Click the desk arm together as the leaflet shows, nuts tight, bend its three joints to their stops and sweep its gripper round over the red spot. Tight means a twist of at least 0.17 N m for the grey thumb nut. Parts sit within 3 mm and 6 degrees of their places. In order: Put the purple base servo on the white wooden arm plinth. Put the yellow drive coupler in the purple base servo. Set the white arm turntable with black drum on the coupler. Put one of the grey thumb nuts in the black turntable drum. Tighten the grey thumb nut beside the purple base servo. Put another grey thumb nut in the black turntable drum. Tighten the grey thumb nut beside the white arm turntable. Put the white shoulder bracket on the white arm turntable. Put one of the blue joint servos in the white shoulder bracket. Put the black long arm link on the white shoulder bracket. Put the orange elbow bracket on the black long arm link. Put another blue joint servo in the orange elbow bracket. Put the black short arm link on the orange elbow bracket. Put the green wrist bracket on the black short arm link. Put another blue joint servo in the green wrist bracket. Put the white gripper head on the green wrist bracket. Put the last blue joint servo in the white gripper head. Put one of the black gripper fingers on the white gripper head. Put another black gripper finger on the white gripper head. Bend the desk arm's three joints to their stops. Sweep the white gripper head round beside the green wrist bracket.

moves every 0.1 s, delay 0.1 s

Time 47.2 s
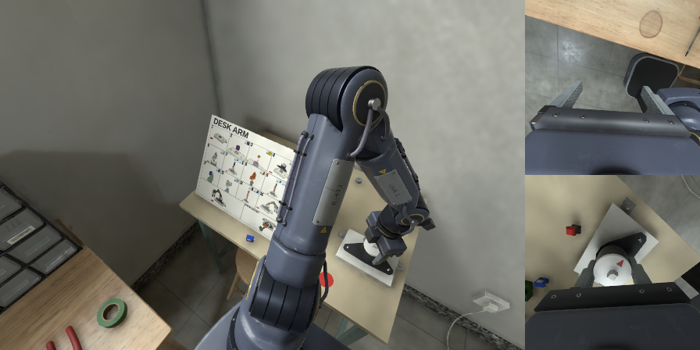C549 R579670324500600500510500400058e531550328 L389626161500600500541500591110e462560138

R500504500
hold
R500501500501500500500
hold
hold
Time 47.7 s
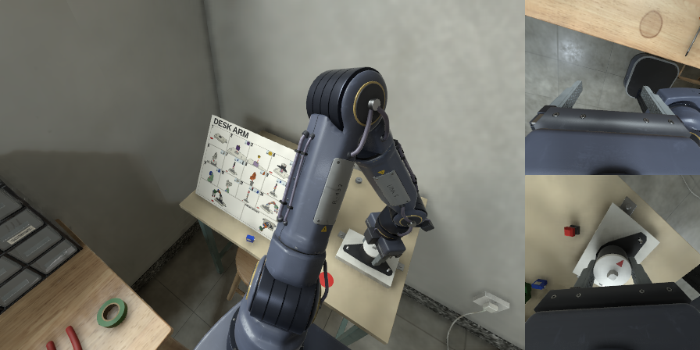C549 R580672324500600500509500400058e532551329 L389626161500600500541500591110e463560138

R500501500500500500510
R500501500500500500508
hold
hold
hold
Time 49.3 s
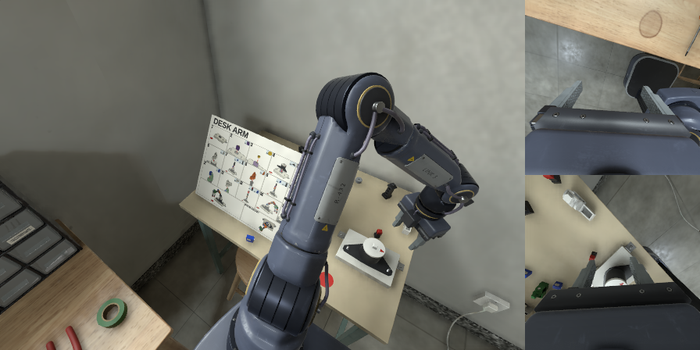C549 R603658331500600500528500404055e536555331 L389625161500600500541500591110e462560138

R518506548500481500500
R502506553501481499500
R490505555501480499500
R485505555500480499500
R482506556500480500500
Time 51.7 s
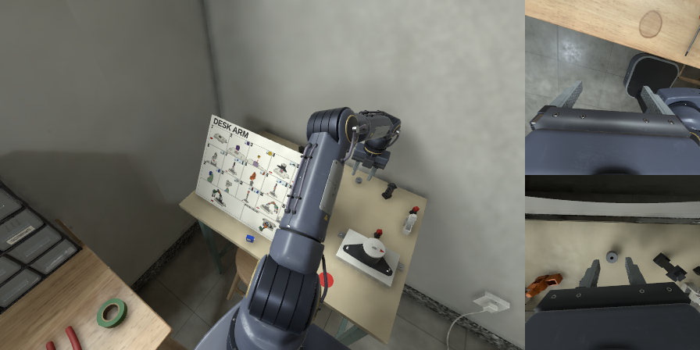C549 R594672400499600500588500453046e539583353 L389625161500600500541500591110e462560138

R499518501
R499519501500499499500
R500514500
R499508499500500500500
hold
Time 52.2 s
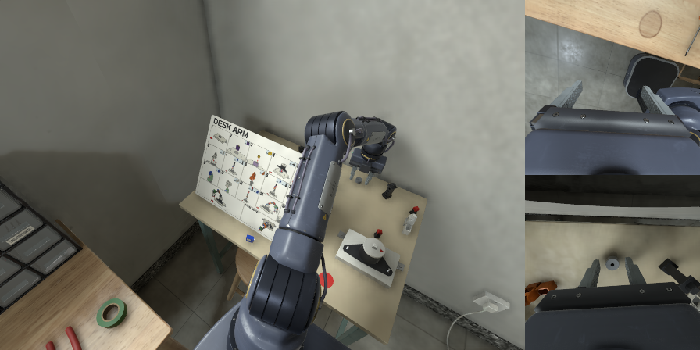C549 R594679400500600500589500453046e538588355 L389625161500600500541500591110e462560137

hold
R500499500500500500460
R500499499500500500460
R500499499500500500460
hold
hold
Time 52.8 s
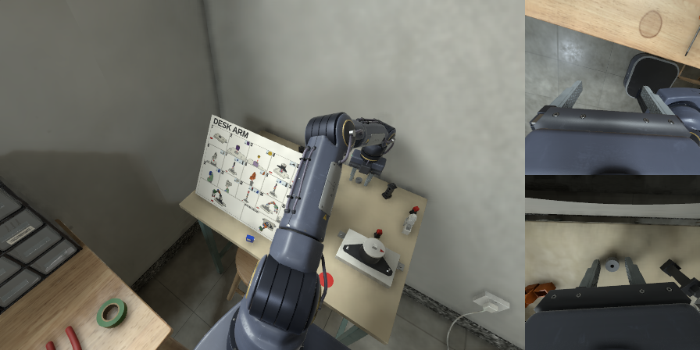C549 R594680400500600500588500453038e539588355 L389625161500600500541500591110e462560138

R500499500500500500469
hold
hold
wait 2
R497484491500497500500
R493469481500493500500
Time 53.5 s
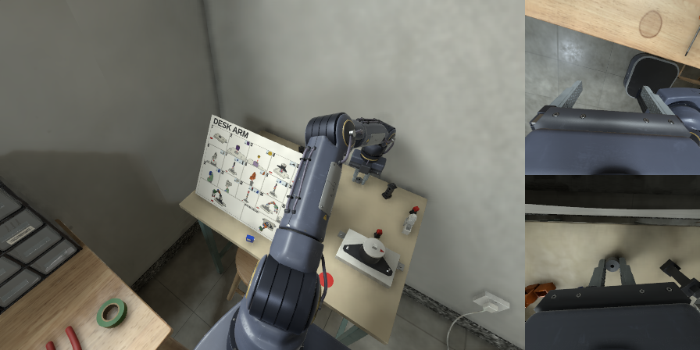C549 R593680399500600499589500454024e539588355 L389625161500600500541500591110e462560137

R486469466500483500500
R480479452500471500500
R477486446500463500500
R479489448499460500500
R480490452499460500500
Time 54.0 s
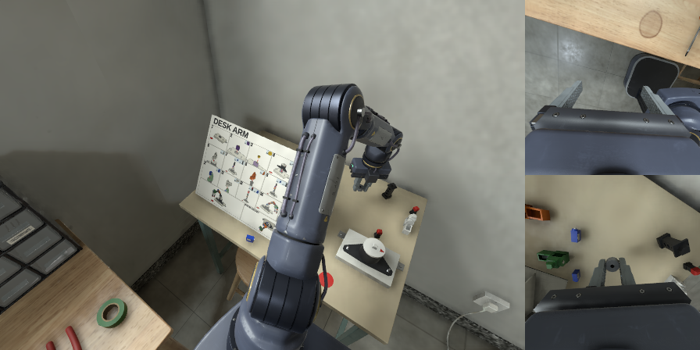C549 R585667378500600501600500499024e533565344 L389626161500600500541500591110e462560138

R481491453499459500500
R481491453499459500500
R481491452499458500500
R481491450499458500500
R480491450499460500500
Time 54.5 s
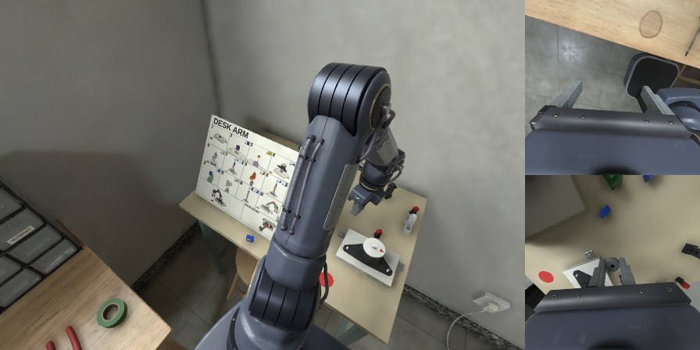C549 R574663353500600500573500569024e531548324 L389626161500600500541500591110e462560138

R479492450500463500500
R481496453500470500500
R487505466499481500500
R492513479499490500500
R497511492499496500500
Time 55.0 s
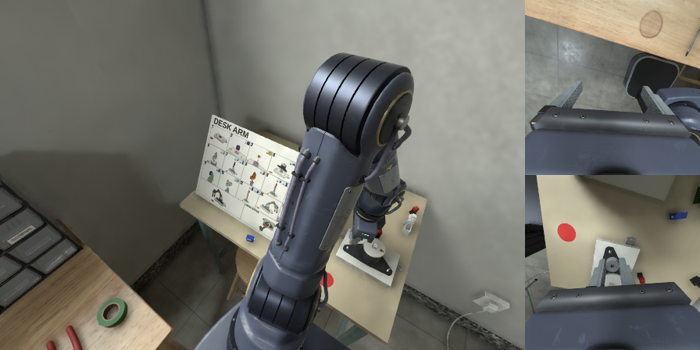C549 R565662330501600500527500596024e526539308 L389626162500600500541500591110e463560138

hold
hold
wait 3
R500501502
hold
hold
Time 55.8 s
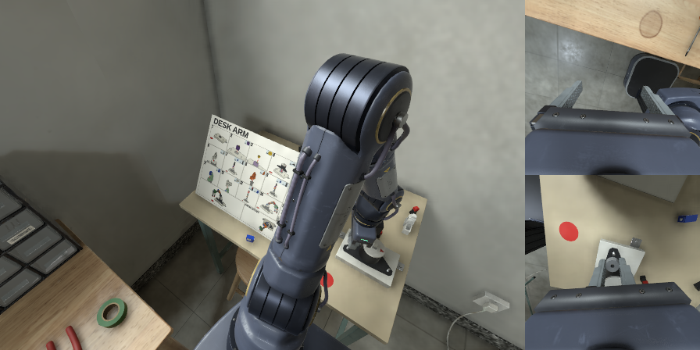C549 R565664329501600499525500597024e527540309 L389626161500600500541500591110e463560138

hold
R500506500
R500512500501500501500
R500513500
R501510500
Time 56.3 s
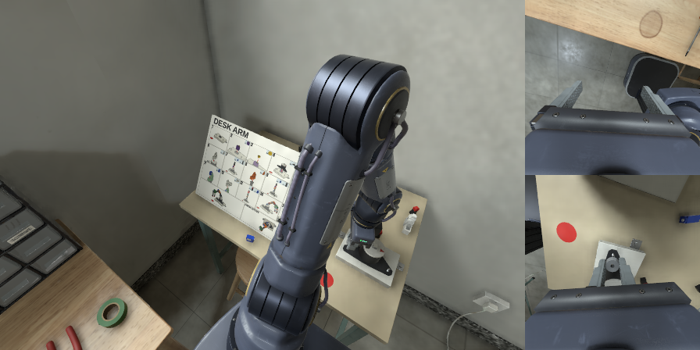C549 R565667329500600500525500597024e528541312 L389626161500600500541500591110e463560138

R500507500
R500506500
R500504500
R500503500
R500503500
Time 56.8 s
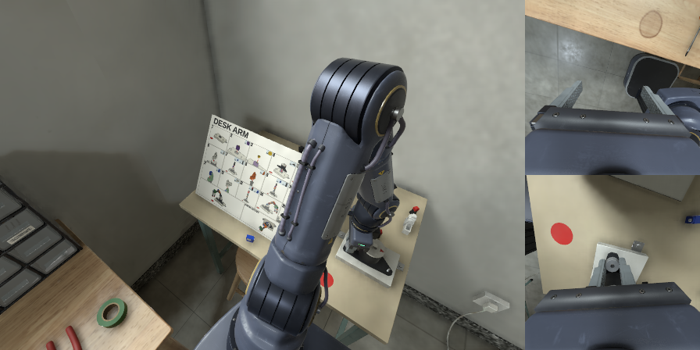C549 R565671329500600500525500597024e530543316 L389626161500600500541500591110e462560138

R500503500
R500503500
hold
hold
hold
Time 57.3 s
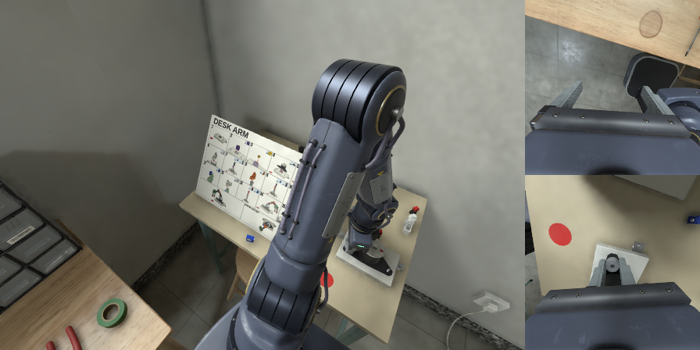C549 R565672329500600500525500597024e531544317 L389626161500600500541500591110e462560138

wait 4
R499503499
R500505499
R500504499
hold
hold
R499501498500523500500
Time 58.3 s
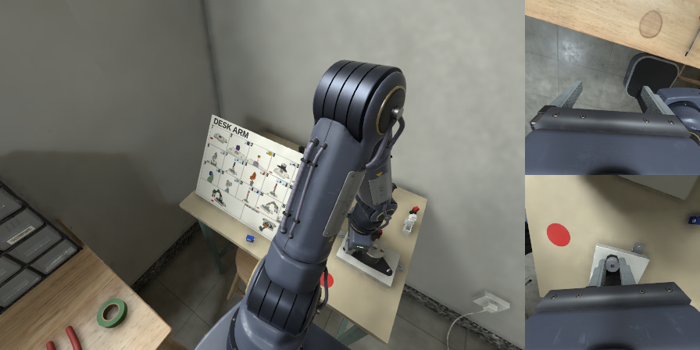C549 R565673329500600501525500597024e532545319 L389626161500600500541500591110e463560138

R499501498499545500500
R499501498499555500500
R499501498500555500500
R499501499500556500500
R499501499499555500500
